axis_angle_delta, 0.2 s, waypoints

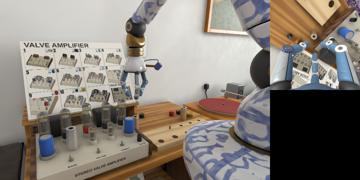R 486 130 966, 0 0 -100, -18 98 0, 37, tips 0 -26 147, 23 13 147, -23 13 147. Base. Camera -84 456 1151, 84 -48 -25, -49 -87 1

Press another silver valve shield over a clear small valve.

position: 0.2 -0.4 -3.8; rotation: -0.44 -0.90 -0.06 0.3; gripper: 3.7; index: 0.0 0.0 0.0; middle: 0.0 0.0 0.0
base: 0.0 0.0 0.0
